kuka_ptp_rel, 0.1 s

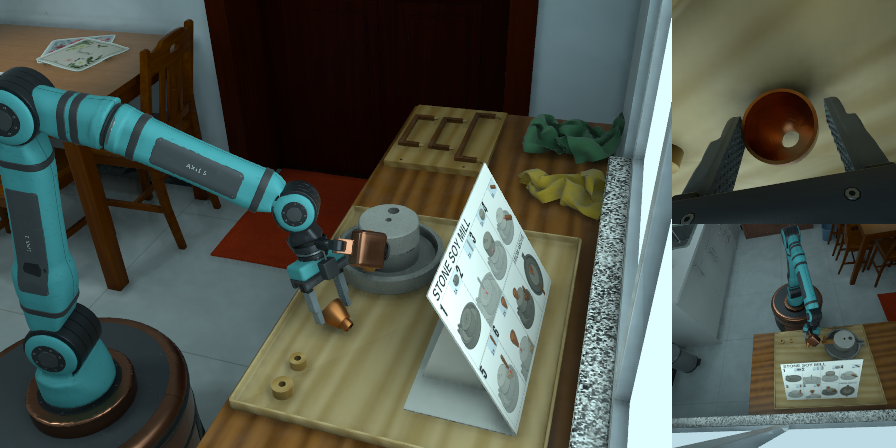R joints -16 4 112 -15 49 44, 707 137 816, 31 -12 -94, 34 94 0, 62. Camera 1247 -832 1759, -39 73 -56, 90 43 -7

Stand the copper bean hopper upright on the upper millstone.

PTP_REL {A1 -1.13, A2 -0.81, A3 2.15, A4 -8.81, A5 -3.11, A6 8.36}
